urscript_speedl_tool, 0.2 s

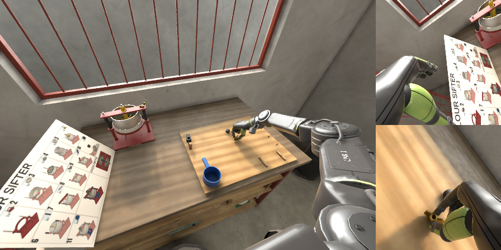R 294 613 568, -1 100 -2, -71 1 71, 2, tips 15 35 124, 15 60 126, 7 44 66, -9 40 58, -21 40 53. L -441 224 136, 0 100 1, 49 1 -87, 96, tips 15 12 123, 21 -106 124, 4 -106 125, -13 -107 122, -28 -104 102. Base. Head -19 42. Camera 639, 0 67 74, 100 0 0

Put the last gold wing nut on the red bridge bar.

speedl(in_tool([-0.006, -0.006, -0.103, -0.02, -0.01, 0.17]), a=5) # right
rq_move(255) # right
set_thumb([0.000, -0.009, 0.001]) # right
set_index([-0.002, 0.010, 0.003]) # right
set_middle([0.000, 0.000, -0.006]) # right
set_ring([-0.002, 0.005, -0.002]) # right
set_little([-0.002, 0.003, -0.005]) # right
speedl(in_tool([0.002, -0.001, 0.000, 0.00, 0.00, 0.00]), a=5) # left
rq_move(0) # left
set_thumb([0.000, 0.000, 0.000]) # left
set_index([0.000, 0.000, 0.000]) # left
set_middle([0.000, 0.000, 0.000]) # left
set_ring([0.000, 0.000, 0.000]) # left
set_little([0.000, 0.000, 0.000]) # left
set_base([0.000, 0.000, 0.00])
set_head([0.00, 0.00])
